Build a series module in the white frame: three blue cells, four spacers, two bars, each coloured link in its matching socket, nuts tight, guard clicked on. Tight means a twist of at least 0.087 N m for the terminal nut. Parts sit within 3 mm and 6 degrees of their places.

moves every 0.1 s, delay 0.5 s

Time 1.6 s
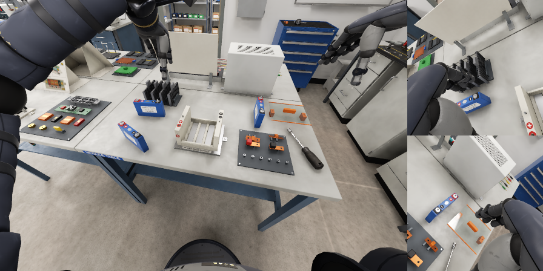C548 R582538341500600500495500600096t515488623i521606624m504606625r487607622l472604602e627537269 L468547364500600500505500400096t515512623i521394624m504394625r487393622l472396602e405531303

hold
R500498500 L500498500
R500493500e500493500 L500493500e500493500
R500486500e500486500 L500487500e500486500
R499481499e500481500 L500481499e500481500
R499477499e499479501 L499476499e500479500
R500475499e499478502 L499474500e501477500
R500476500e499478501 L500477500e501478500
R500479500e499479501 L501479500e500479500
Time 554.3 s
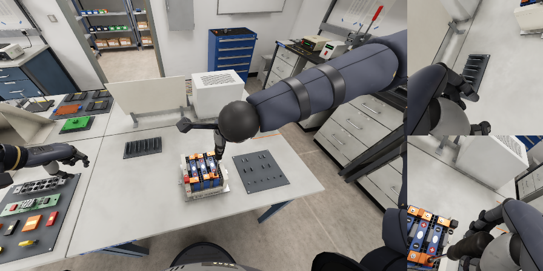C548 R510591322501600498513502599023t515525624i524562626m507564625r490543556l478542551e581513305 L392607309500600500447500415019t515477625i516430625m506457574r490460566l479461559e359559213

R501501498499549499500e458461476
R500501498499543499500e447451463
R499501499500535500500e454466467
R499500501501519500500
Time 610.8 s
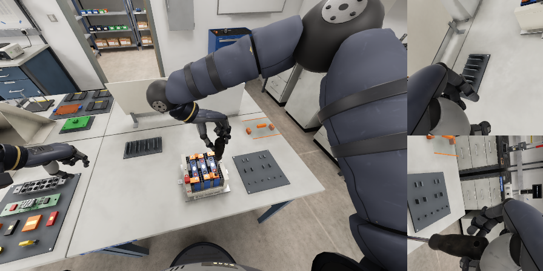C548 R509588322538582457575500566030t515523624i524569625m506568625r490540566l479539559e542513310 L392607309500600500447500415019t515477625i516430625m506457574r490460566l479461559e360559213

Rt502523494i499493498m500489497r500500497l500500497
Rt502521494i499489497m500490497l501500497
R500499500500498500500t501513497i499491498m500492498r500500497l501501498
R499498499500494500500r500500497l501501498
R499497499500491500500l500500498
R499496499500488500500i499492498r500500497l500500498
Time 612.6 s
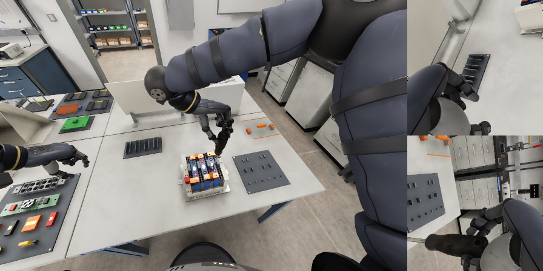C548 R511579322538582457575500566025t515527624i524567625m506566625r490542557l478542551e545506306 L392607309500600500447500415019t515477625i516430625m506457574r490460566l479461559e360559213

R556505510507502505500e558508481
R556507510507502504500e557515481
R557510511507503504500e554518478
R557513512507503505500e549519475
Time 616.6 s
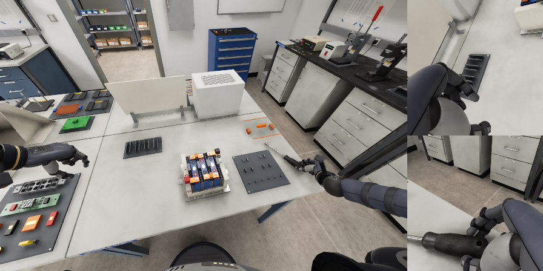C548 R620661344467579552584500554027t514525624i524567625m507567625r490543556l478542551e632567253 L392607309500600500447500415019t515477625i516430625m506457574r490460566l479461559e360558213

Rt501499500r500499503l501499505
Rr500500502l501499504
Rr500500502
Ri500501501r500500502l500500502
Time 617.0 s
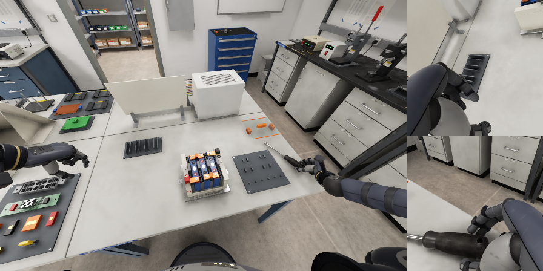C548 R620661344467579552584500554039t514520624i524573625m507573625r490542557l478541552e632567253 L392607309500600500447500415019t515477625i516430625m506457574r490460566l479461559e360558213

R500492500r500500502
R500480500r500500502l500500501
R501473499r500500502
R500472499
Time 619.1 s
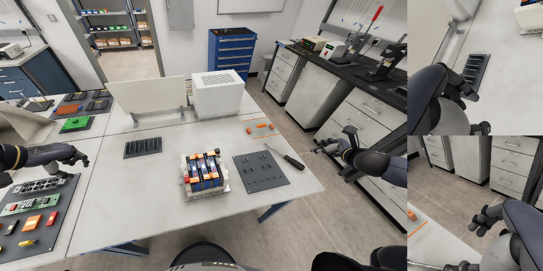C548 R620623344467579552584500554044t515518624i524577626m507576625r490540566l478539559e635547238 L392607309500600500447500415019t515477625i516430625m506457574r490460566l479461559e360558213

B507500516
R503498495
L502497496
hold
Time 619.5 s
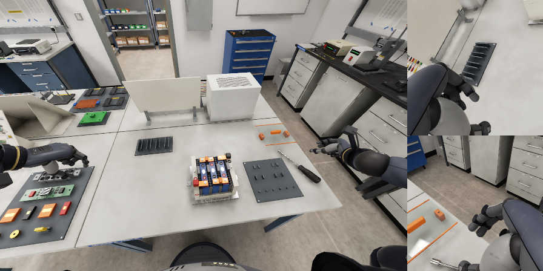C548 R619623344466579552584500555044t515518624i524577626m507576625r490540566l478539559e635547239 L392607309500600500447500415019t515477625i516430625m506457574r490460566l479461559e360558213

R499501501
L499502503
hold
hold
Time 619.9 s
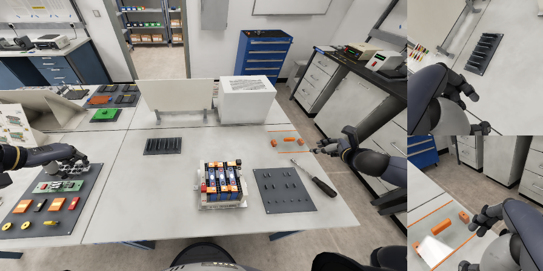C548 R620623344467579551584500555044t515518624i524577626m507576625r490540566l478539559e635547238 L392607309500600500447500415019t515477625i516430625m506457574r490460566l479461559e360558212

hold
hold
R500503508497495498500t500502501i500497500m500498501
R500506516495490496500t500504501i500494500m500495501
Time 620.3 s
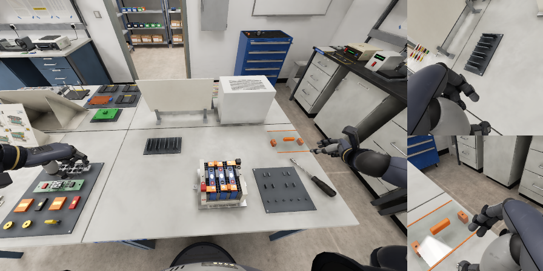C548 R620623344467579552584500555044t515518624i524577626m507576625r490540566l478539559e635547238 L392607309500600500447500415019t515477625i516430625m506457574r490460566l479461559e360558212

R501508523493485493500t500504500m500495500
R501509528491481491500t500503499m500498499
R501511531491479490500t500502500m500499500
R500512532492478489500t500505499i500497499m500497499
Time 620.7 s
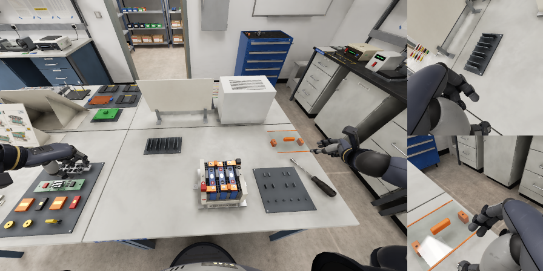C548 R620623344467579552584500555044t515518624i524577626m507576625r490540566l478539559e635547239 L392607309500600500447500415019t515477625i516430625m506457574r490460566l479461559e360558213

R499512533493477487500t501512497i499493498m499493498r500500497l501500498
R498512535494476486500t499500500i500501500m499500500r501500500l501500500
R499513535495475485500t499496501i500503501m500502501r500500501l500500501
R499513534496475484500
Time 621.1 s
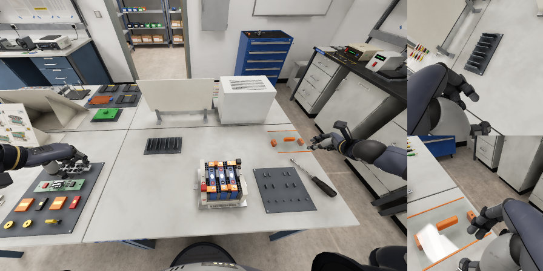C548 R620627352465587535570499571034t515522624i524571626m507571625r490540566l478539559e635553246 L392607309500600500447500415019t515477625i516430625m506457574r490460566l479461559e360558213

R499515532497476484500
R499517530499478484500m500501500
R499517524500483487500
R500517515501489492500
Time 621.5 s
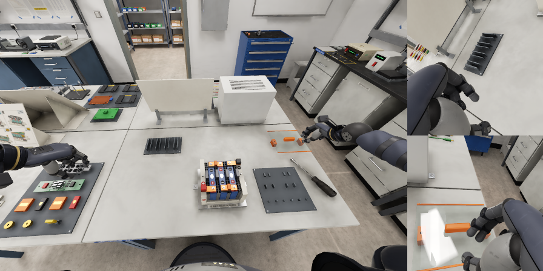C548 R620633366473595514541499591022t516529623i523566624m506567624r490540565l479539558e631565260 L392607309500600500447500415019t515477625i516430625m506457574r490460566l479461559e360558213

R500513507501494496500
hold
hold
hold
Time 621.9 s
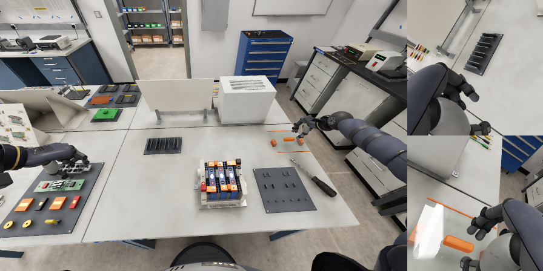C548 R620639380492600502506498600032t515523624i524570626m506570625r490540566l478539560e621573278 L392607309500600500447500415019t515477625i516430625m506457574r490460566l479461559e360558213

R500501500
R501507500
R501513499
R500516499
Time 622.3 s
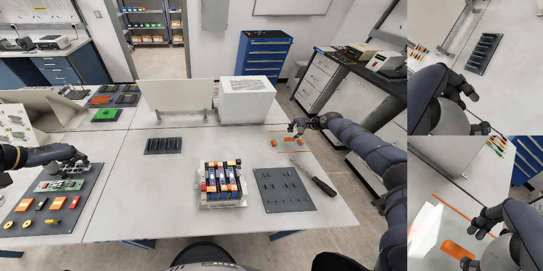C548 R620645385499600502495498600032t515523624i524570626m506571625r490540566l478539560e616577283 L392607309500600500447500415019t515477625i516430625m506457574r490460566l479461559e360558213

R500516500
R501513500e496503503
R500510500
hold
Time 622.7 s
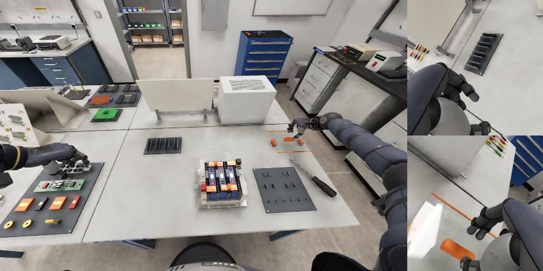C548 R621646385500600503495497600032t515523624i524570626m506571625r490540566l478539560e616578283 L392607309500600500447500415019t515477625i516430625m506457574r490460566l479461559e360558213

hold
hold
hold
R500500500t500504500i500495500m500496500
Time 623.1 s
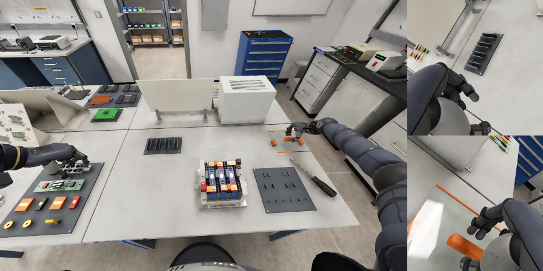C548 R621653384499600502495498600032t515523624i524570626m506571625r490540566l478539560e614580285 L392607309500600500447500415019t515477625i516430625m506457574r490460566l479461559e360558213

Rt500505500i500494500m500495500
Ri500494500m500495500
Rt500504500i500494500m500495500
Rt500504500i500494500m500495500
Rt500504500i500494500m500495500
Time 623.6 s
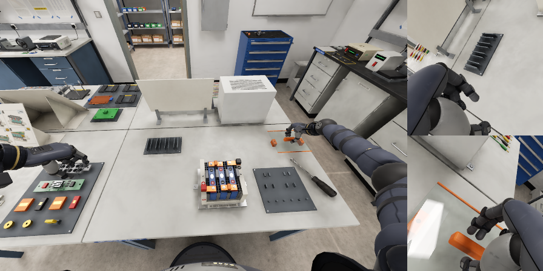C548 R621654385500600503495497600032t515523624i524570626m506570625r490540566l478539560e613580285 L392606309500600500447500415019t515477625i516430625m506457574r490460566l479461559e360558213

Rt500504500i500498500m500495500
Rt500504500m500495500
Rt500501500i500497499m500499500
Rt501508498i499493498m500497498r500500499l501500499
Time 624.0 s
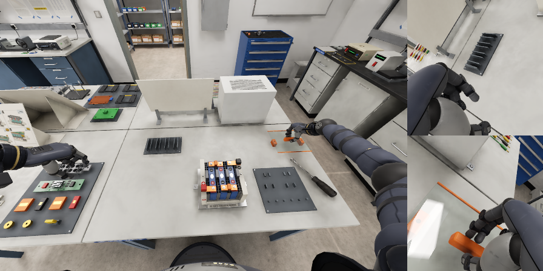C548 R621654385500600503495497600019t515529624i524562626m506564625r490540566l478539560e613580285 L392606309500600500447500415019t515477625i516430625m506457574r490460566l479461559e360558213

Rt502516495i498489497m500493496r500500497l501500497
Rt502520493i498488496m499491495
R500499499r500500497l501500497
R498492498t502520493i498488496m499491496r500500497l501500498
R494484496r500500497l500500498
R482478490r500500497l500500498
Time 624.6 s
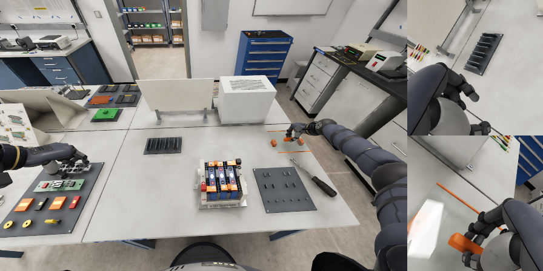C548 R621654385500600503495497600013t515531625i524559626m506560626r490540566l479539560e613580285 L392606309500600500447500415019t515477625i516430625m506457574r490460566l479461559e360558213

R470476481
R460476474r500501497l500501498
R454476471500500500500
R452478471
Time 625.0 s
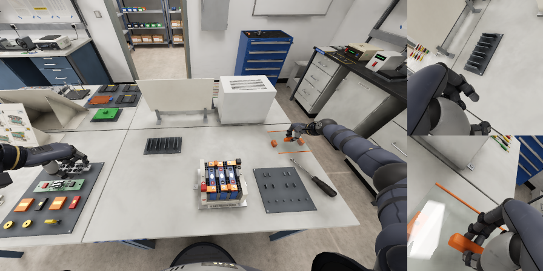C548 R620653384500600502495498600011t514533624i524558626m506559625r490540562l479539556e614580284 L392606309500600500447500415019t515477625i516430625m506457574r490460566l479461559e360558213

R453478471r500501498l500501498
R453478471
R452477471
R452477471t504521492r499502499
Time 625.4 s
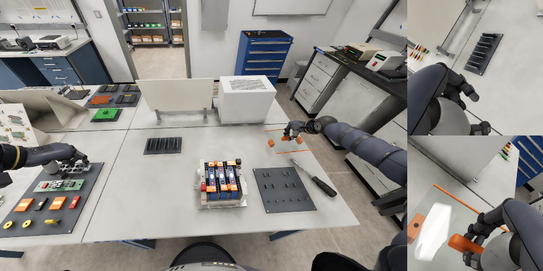C548 R608643377500600503495497600011t514532624i524558626m506559625r490540559l479540554e622573276 L392606309500600500447500415019t515477625i516430625m506457574r490460566l479461559e360558213

R453478471e499497503
R454479472e497498507
R457480474e495501510
R466485479
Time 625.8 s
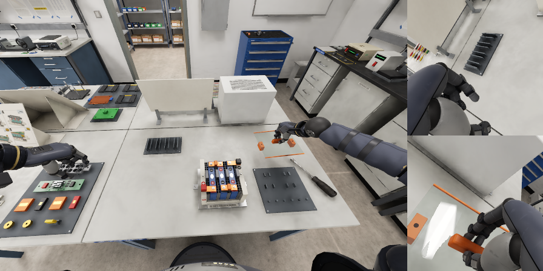C548 R588633364500600503495497600011t514532624i524557626m506559625r490541557l478541551e627569269 L392606309500600500447500415019t515477625i516430625m506457574r490460566l479461559e360558213

R475491485
R480496488
R483498489
R483499489
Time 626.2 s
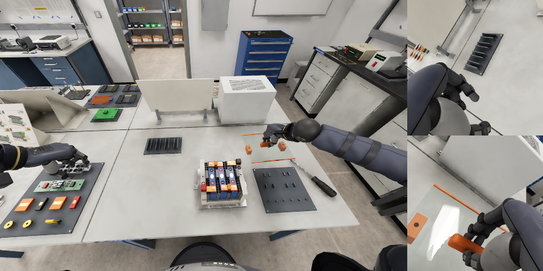C548 R567624351500600503495497600011t515533624i524558626m506559625r490543556l478541551e627568269 L392607309500600500447500415019t515477625i516430625m506457574r490460566l479461559e360558213

R481500489
R474500485
R466500479
R458500474e477517526
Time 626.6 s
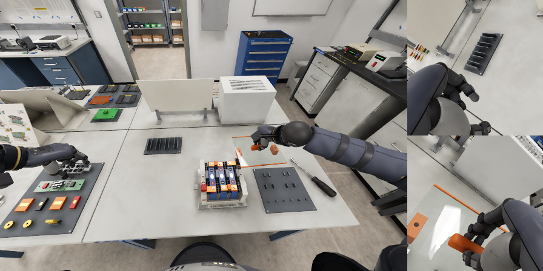C548 R555620344500600503495497600011t515533624i524558626m506559625r490543556l478541551e624570273 L392607309500600500447500415019t515477625i516430625m506457574r490460566l479461559e360558213

R453500471t503520493i497487495e468520531
R452501471e462522532
R456503473e460522528
R468506480e468518519
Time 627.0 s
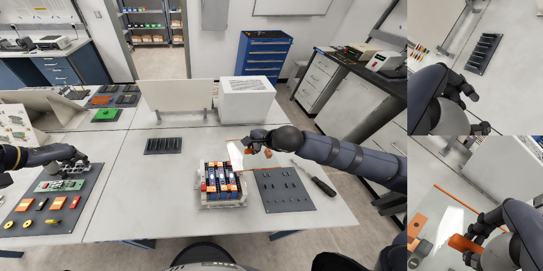C548 R546620338500600503495497600011t515533624i524558626m506559625r490543556l478541551e621574278 L392607309500600500447500415019t515477625i516430625m506457574r490460566l479461559e360558213

R481508487
R492506494
hold
hold
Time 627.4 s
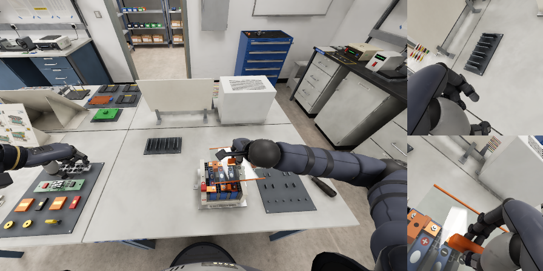C548 R526620326500600503495497600011t515533624i524558626m506559625r490543556l478541551e608582290 L392607309500600500447500415019t515477625i516430625m506457574r490460566l479461559e360558213

hold
R501502501501502501500
R501504501502504502500
R501504501501503501500
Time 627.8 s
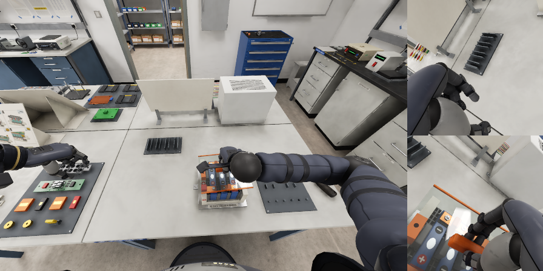C548 R516623320500600503495497600011t514533624i524558626m506559625r490543556l478541551e598588295 L392607309500600500447500415019t515477625i516430625m506457574r490460566l479461559e360558213

R501504500
R501505500
R500506500
hold
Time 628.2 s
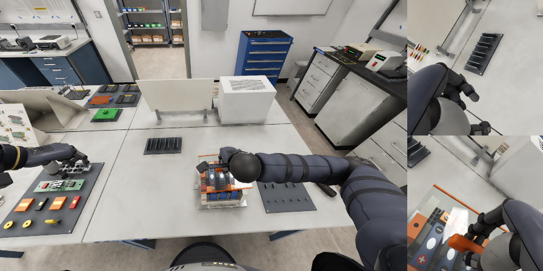C548 R516623321499600503496497600011t514533624i524558626m506559625r490543556l478541551e598589295 L392607309500600500447500415019t515477625i516430625m506457574r490460566l479461559e360558213

hold
R500501500
R500503500
R500505500
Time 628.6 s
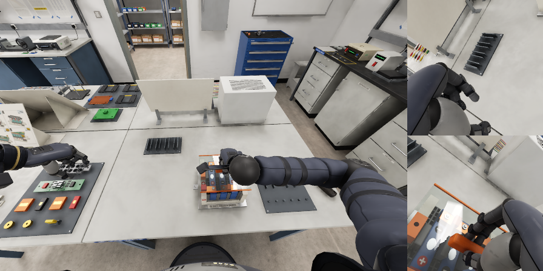C548 R517626321499600504499496600011t514533624i524558626m506559625r490543556l478541551e598590294 L392607309500600500447500415019t515477625i516430625m506457574r490460566l479461559e360558213

R500507500
R501510500
R501512500t505521493m500492497
R501514500t503520493i498489496m500491496
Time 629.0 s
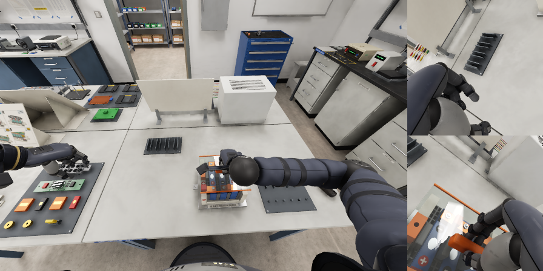C548 R517627321499600504499496600010t514533624i524557626m506559625r490543556l478541551e598590294 L392607309500600500447500415019t515477625i516430625m506457574r490460566l479461559e360558213

R501516500
R501517499
R501517499
R500500502500500500500
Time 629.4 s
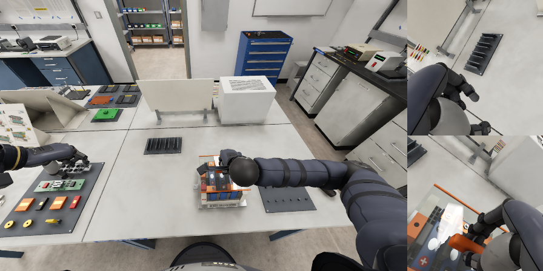C548 R517627322498600505499495600010t514532624i524557626m506558624r490543556l478541551e599591294 L392607309500600500447500415019t515477625i516430625m506457574r490460566l479461559e360558213

R501500501499500500500
hold
hold
hold
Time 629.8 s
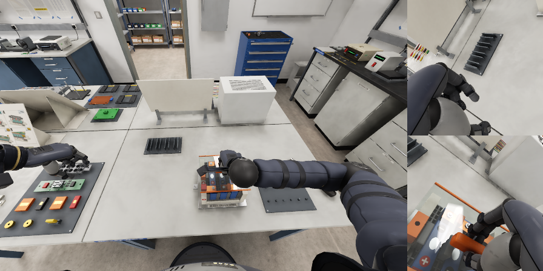C547 R517629322498600506499494600010t514532624i524557626m507558624r490543556l478541551e599592293 L392607309500600500447500415019t515477625i516430625m506457574r490460566l479461559e360558214

hold
R500501500
R500500499499500499500
R500498499
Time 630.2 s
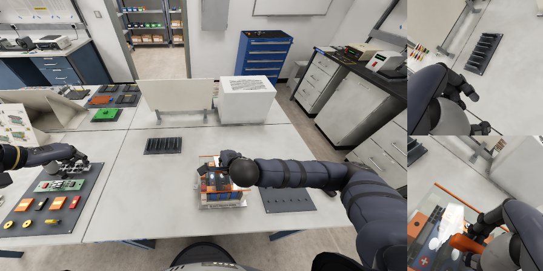C548 R517628321498600505499495600010t514532624i524557626m507558624r490543556l478541551e599591293 L392607309500600500447500415019t515477625i516430625m506457574r490460566l479461559e360558213

R500496499
R500494499
R500492499
R500499499
R500500499
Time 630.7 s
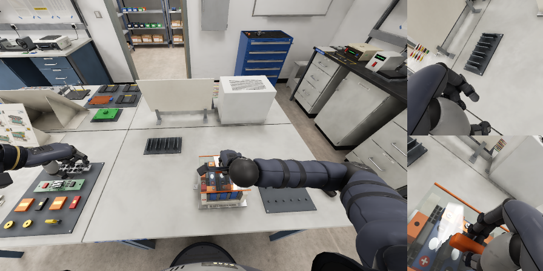C548 R517628321498600505499495600011t514532624i524557626m507558624r490543556l478541551e598592293 L392607309500600500447500415019t515477625i516430625m506457574r490460566l479461559e360558213

hold
hold
hold
hold
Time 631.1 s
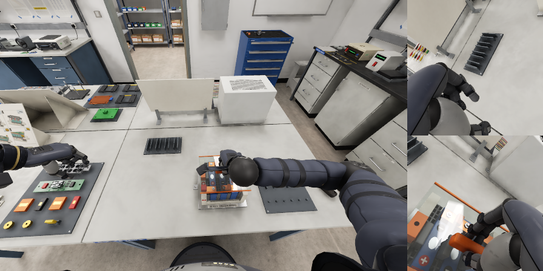C548 R517627320499600504499496600011t515532624i525557626m507558625r490543556l478541551e598591293 L392607309500600500447500415019t515477625i516430625m506457574r490460566l479461559e360558212

Rt501512497i498494498m499495498
Rt500501500i500499500m500499500
Rt500499500i500501500m500501500
R501500499t500498500i500502500m500503500
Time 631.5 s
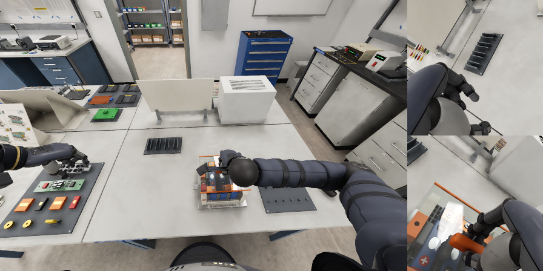C548 R517628321499600504499496600011t514532624i525557626m507558625r490543556l478541551e598592293 L392607309500600500447500415019t515477625i516430625m506457574r490460566l479461559e360558213

Rt500497499i500503499m500503499
Rt500493499i500510499m500507499r500499502l500499501
R500500500t501486500i500517499m500514500r500498504l500499503
Rt501480501i499522500m500521501r500499503
Rt501486501r500499506l501499505
Rt500493500
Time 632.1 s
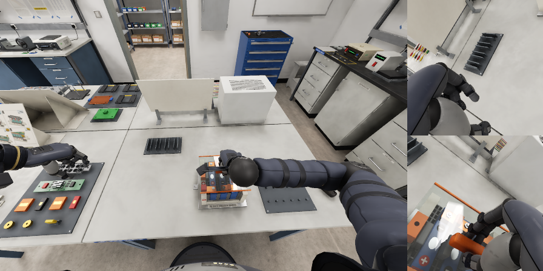C548 R517628321499600504499496600015t514530624i525560626m507561625r490543556l478541551e598592293 L392607309500600500447500415019t515477625i516430625m506457574r490460566l479461559e360558213

Rr500500504l500500503
Rr500500502l500500502
Rr500500502
Rl501500501
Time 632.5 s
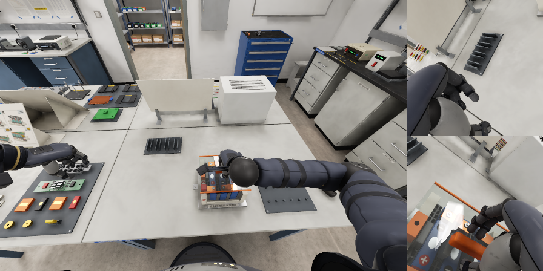C548 R517628321499600504499496600044t515516624i524577626m507575625r490541559l478540553e598592293 L392607309500600500447500415019t515477625i516430625m506457574r490460566l479461559e360558213

Rl501500501
hold
R500497500
R500491500
R501484502
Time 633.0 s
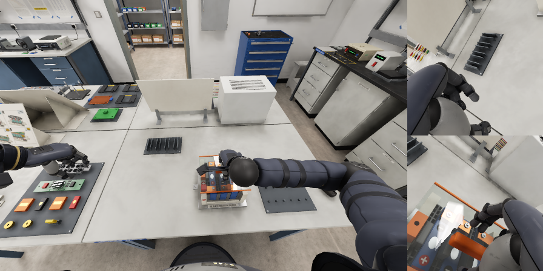C548 R517628321499600504499496600060t515510624i524584626m507584626r490541565l478540559e598592293 L392607309500600500447500415019t515477625i516430625m506457574r490460566l479461559e360558213

R504478507500499500500
R510474516500497500500
R520472528500494500500
R531471532499491500500
R540470524499489500500e541465476
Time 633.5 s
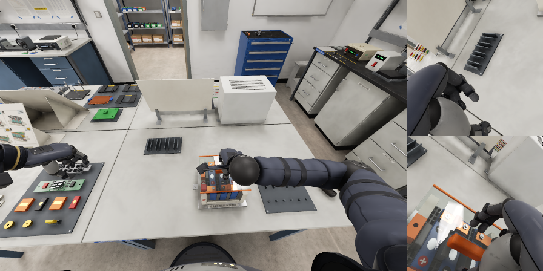C548 R517625321498600504499496600060t515510624i524584626m507584626r490541566l479539559e598591294 L392607309500600500447500415019t515477625i516430625m506457574r490460566l479461559e360558213

R545470508500489500500e544464465
R547471490500489500500
R545475477499490500500
R540482470499492500500
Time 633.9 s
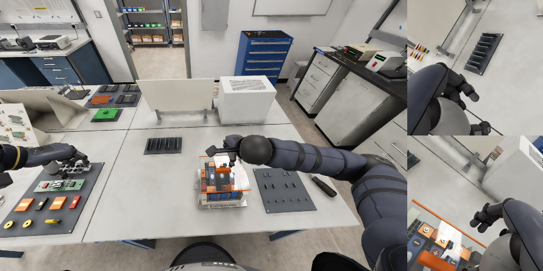C548 R523613330499600504492496600060t515509624i524585626m507584626r490541566l479539559e603584294 L392607309500600500447500415019t515477625i516430625m506457574r490460566l479461559e360558213

R530491472500494500500
R519502480500496500500
R510507489499498500500
hold
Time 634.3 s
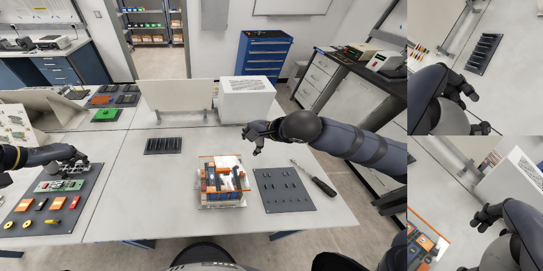C548 R542601331498600503476497597060t515509624i524585626m507584626r490541566l479539559e622569279 L392607309500600500447500415019t515477625i516430625m506457574r490460566l479461559e360558213

hold
R500501501
hold
hold
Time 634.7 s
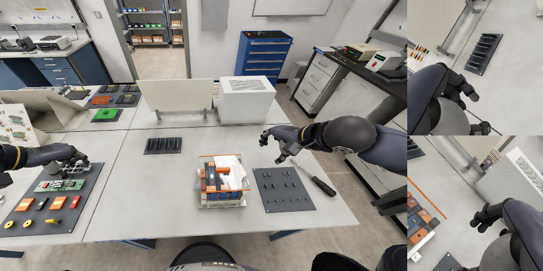C548 R554598321498600502468497595060t515509624i524585626m507584626r490541566l479539559e632557257 L392607309500600500447500415019t515477625i516430625m506457574r490460566l479461559e360558213

hold
hold
hold
hold
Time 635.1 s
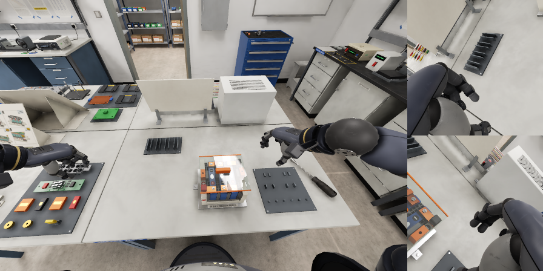C548 R555599320498600502467498595060t515509624i524585626m507584626r490541566l479539559e633556254 L392607309500600500447500415019t515477625i516430625m506457574r490460566l479461559e360558213

hold
hold
hold
hold
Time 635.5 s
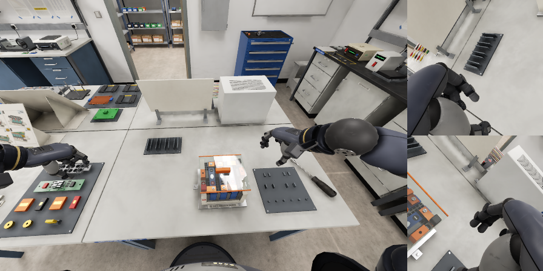C548 R555599320498600502468498595060t515509624i524585626m507584626r490541566l479539559e633556254 L392607309500600500447500415019t515477625i516430625m506457574r490460566l479461559e360558213

hold
hold
hold
hold
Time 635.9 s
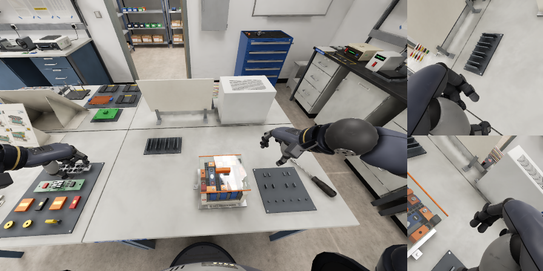C548 R555599320498600502468498595060t515509624i524585626m507584626r490541566l479539559e633556254 L392607309500600500447500415019t515477625i516430625m506457574r490460566l479461559e360558213

done
